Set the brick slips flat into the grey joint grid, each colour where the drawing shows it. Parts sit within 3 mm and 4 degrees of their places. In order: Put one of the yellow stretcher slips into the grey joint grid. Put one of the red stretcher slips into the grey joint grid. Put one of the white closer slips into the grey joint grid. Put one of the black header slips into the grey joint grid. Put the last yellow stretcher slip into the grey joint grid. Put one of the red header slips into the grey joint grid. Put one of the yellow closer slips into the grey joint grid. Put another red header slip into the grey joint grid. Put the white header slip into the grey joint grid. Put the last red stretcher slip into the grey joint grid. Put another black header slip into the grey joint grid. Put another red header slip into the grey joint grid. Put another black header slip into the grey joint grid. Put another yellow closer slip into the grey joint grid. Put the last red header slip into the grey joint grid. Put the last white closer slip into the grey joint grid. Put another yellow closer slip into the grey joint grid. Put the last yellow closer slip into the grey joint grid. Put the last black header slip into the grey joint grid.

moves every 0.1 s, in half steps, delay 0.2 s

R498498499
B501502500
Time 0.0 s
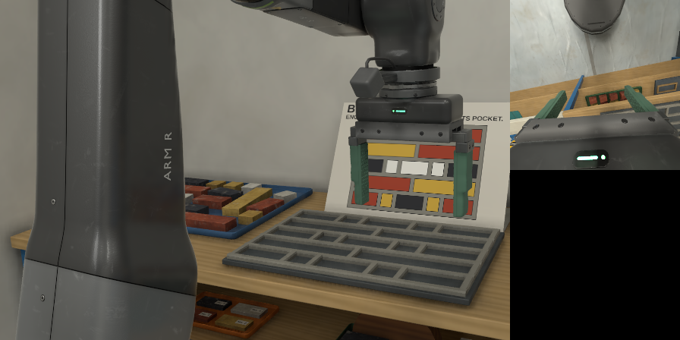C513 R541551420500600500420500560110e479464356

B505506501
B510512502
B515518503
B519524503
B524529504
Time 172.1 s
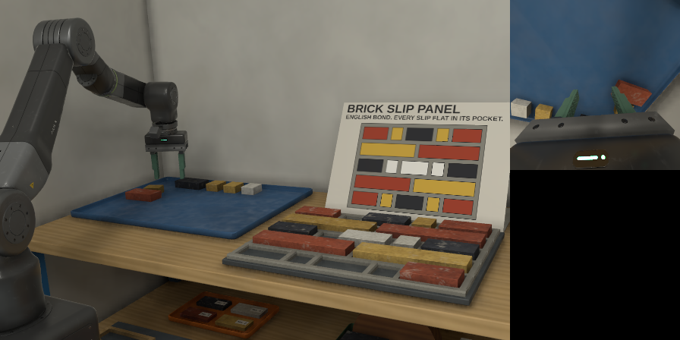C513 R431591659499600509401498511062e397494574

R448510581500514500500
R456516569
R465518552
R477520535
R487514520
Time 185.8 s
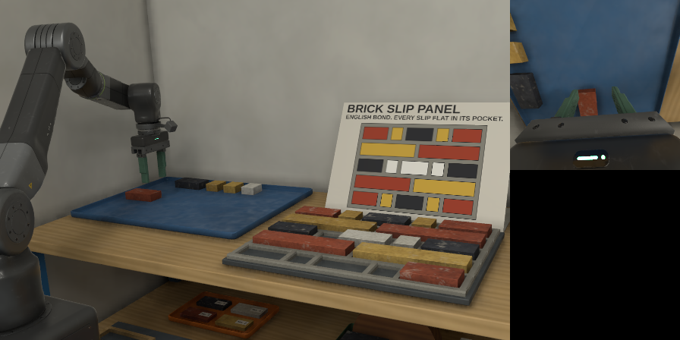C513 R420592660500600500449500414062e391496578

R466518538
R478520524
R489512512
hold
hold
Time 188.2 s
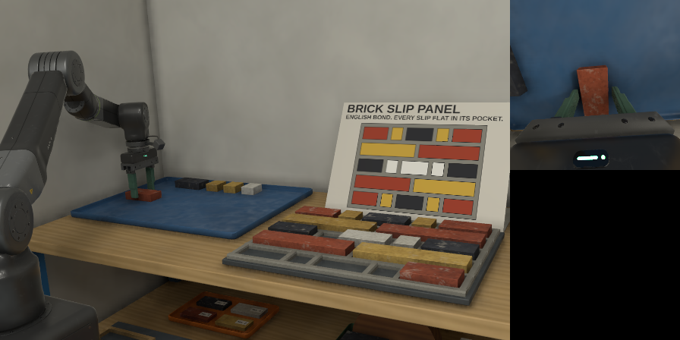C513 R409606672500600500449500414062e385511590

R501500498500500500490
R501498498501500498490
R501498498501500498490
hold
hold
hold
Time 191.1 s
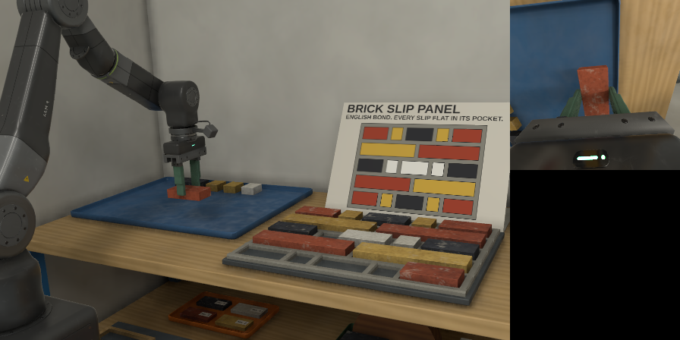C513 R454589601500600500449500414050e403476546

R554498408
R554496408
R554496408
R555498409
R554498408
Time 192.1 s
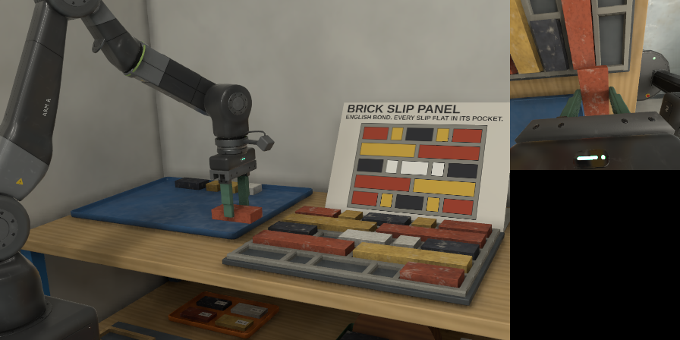C513 R485589551500600500449500414050e416473526

R536520437
R525522457
R515520472
R505510487
R500502496
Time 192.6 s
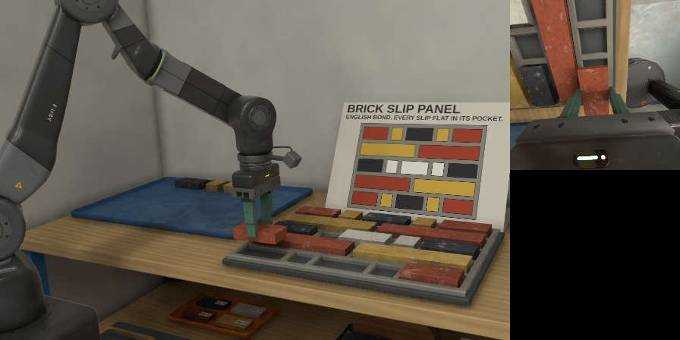C513 R496595534500600500449500414050e425476521

hold
R497498501
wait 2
R496498500
R495498502
R494496503
hold
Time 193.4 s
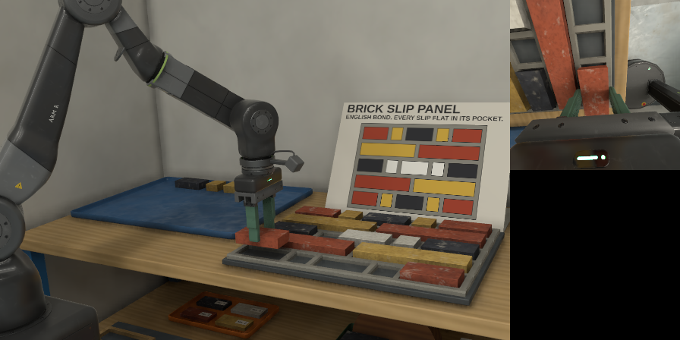C513 R496596533500600500449500414050e427476521

hold
R498498499
R498502499
R498512499
R498520499
R498526499
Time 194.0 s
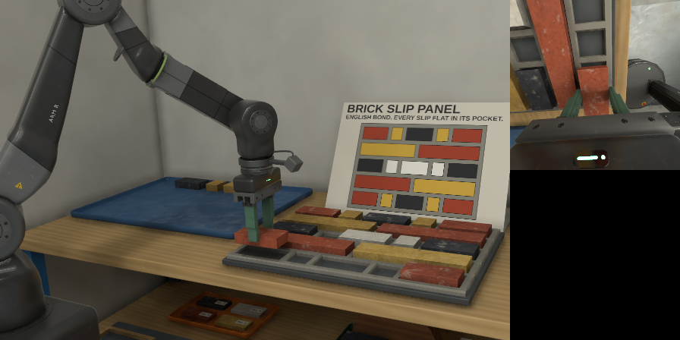C513 R496596533500600500449500414050e427476521

R498526499
R497518501
R497510501
hold
hold
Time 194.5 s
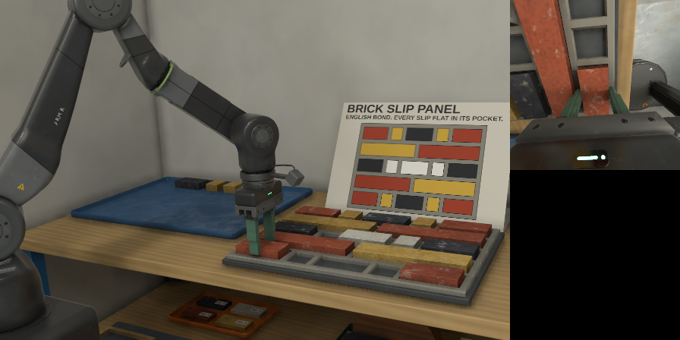C513 R496603533500600500449500414050e431479523

R496502500500500500514
R496502500500500500505
hold
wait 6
R498498499
R498492499
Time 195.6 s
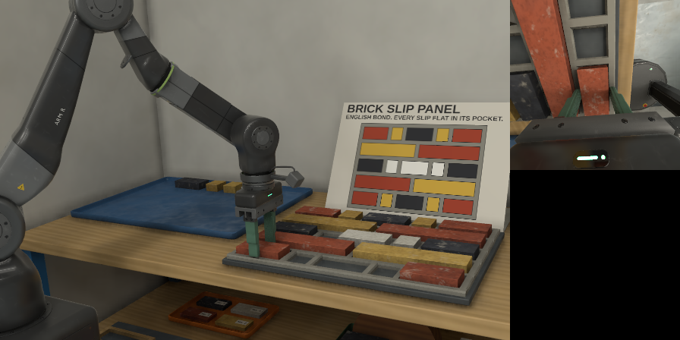C513 R496604533500600500449500414055e431479523

R498478499
R497464505500502500500
R496454520502508501500
R496456541504516500500
R494466567504526500500
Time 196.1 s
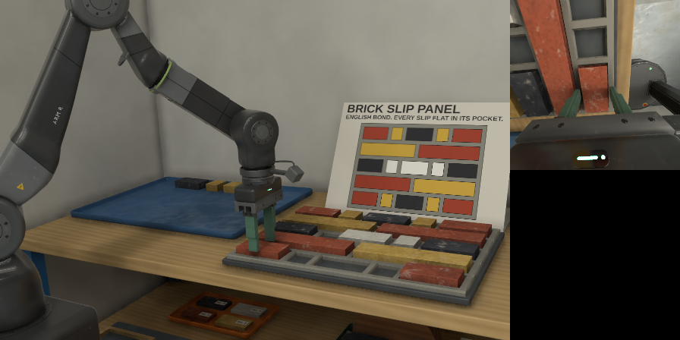C513 R496600534500600500448500414055e429478522

R492476587506532501500
R492486596508536502500
R492492596508538502500
R492496596508536502500
R493496598510536503500
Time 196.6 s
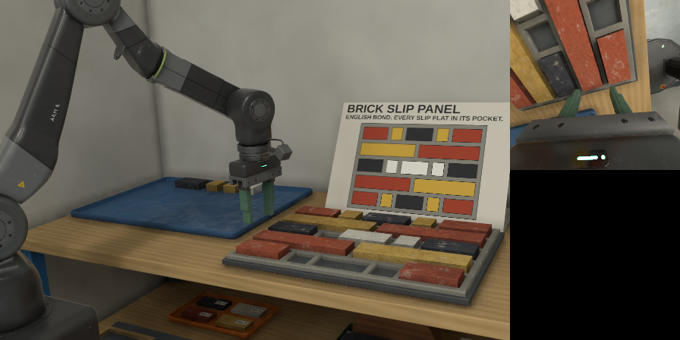C513 R495591553500600505429503430055e424477527

R493496598510536503500
R492498596509536500500
R493498594509536500500
R495498595508536502500
R494498596508538502500
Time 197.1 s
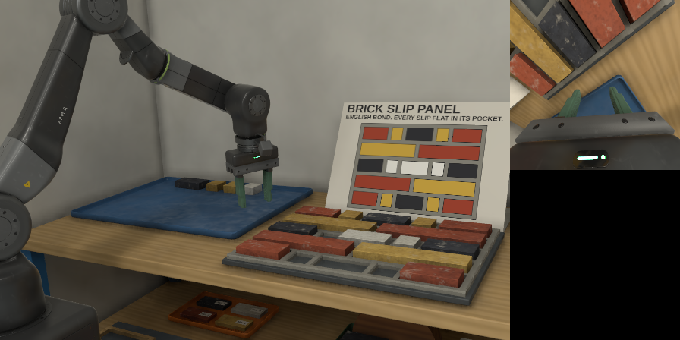C513 R493591580501599512409506459055e424480538

R492498596508538502500
R493496594509536500500
R495498595509536500500
R494498596508536502500
R494498596508536502500
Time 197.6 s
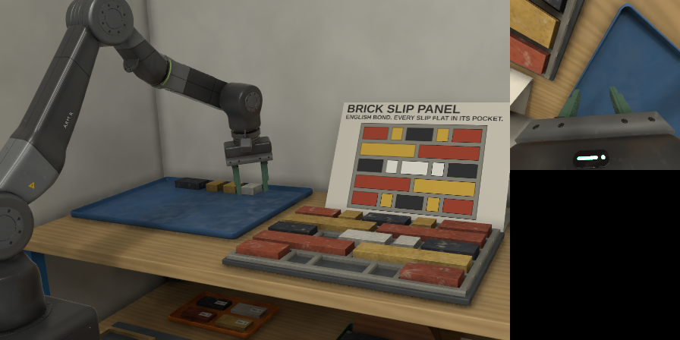C513 R491591607505598518400506494055e423486549

R495498595511536501500
R495498595511536501500
R495498595508536502500
R495502595508536502500
R495506595507530499500
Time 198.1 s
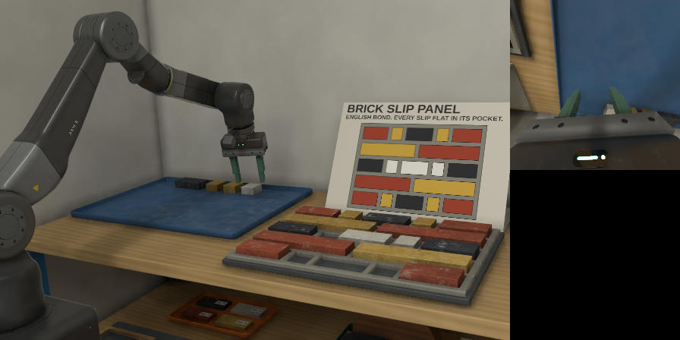C513 R490591633510597523404503529055e422495562

R493508594504522500500
R493514585
R495518568503502499500
R497520548
R497516530
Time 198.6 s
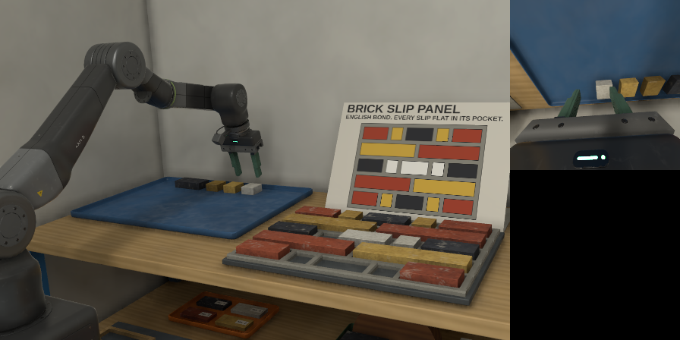C513 R489593659515596524414500551055e422510578

R497510514
hold
hold
hold
hold
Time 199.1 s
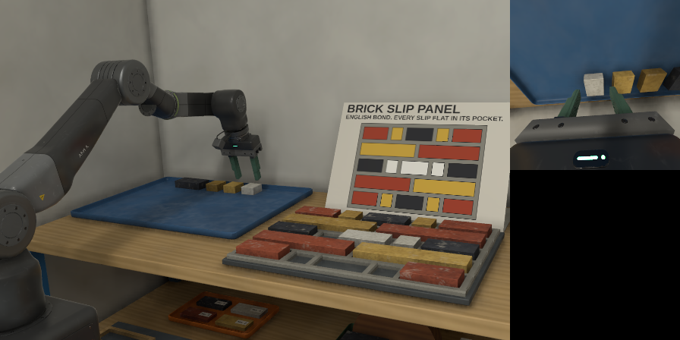C513 R488597667515596525414500551055e422518583

hold
R502498496
hold
R500498496
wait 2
R501516503
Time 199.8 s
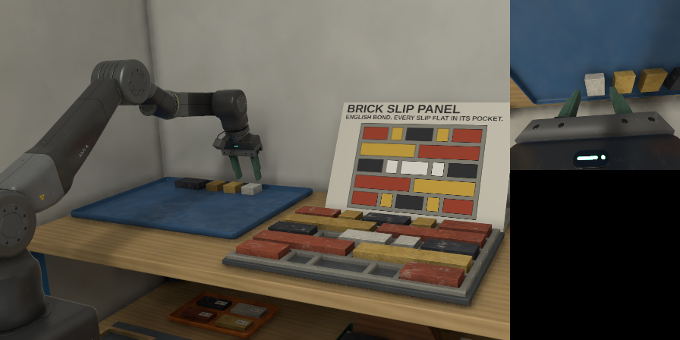C513 R488597667515596525414500551055e422518582

R504534509500502500500
R505538512
R502528508
R501516503
hold
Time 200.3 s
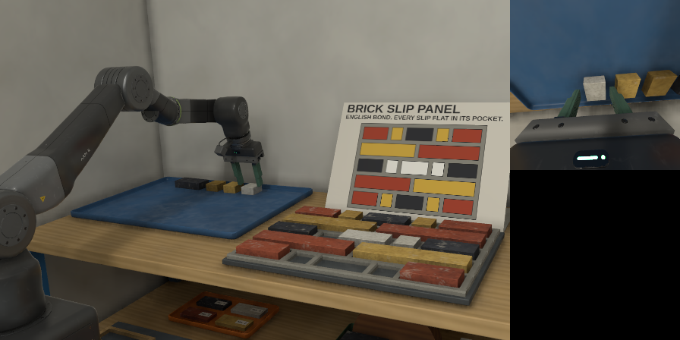C513 R489603669515596525414500552055e424522585

R501500498
R499498497500500500460
R499498497500500500460
R498498499500500500460
hold
R498498499500500500460
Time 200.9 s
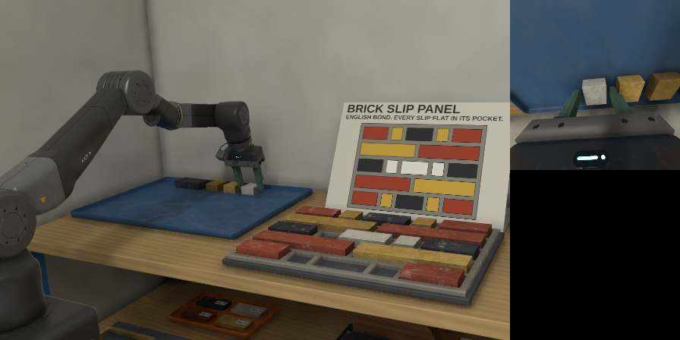C513 R489605669515596525414500552055e424524585

hold
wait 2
R499482497
R499466497
R500448491
R501440478
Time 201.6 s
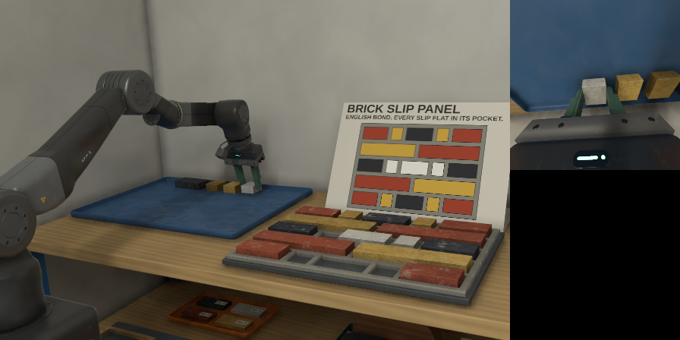C513 R489603669515596525414500552041e424524585

R504442446
R506456412
R510470396
R509482394
R509490394
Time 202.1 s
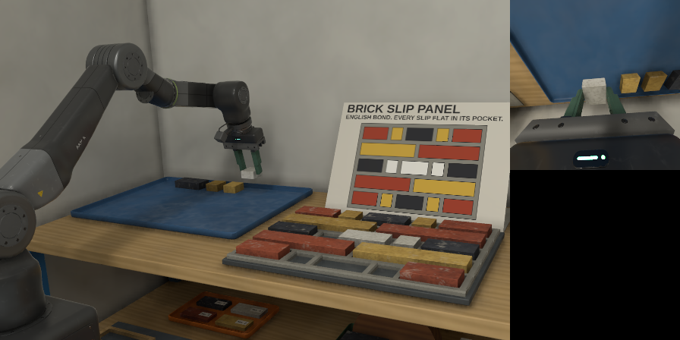C513 R491590655515596525414500552041e423509576

R511492395
R512496393
R515498392
R516498393
R520498395
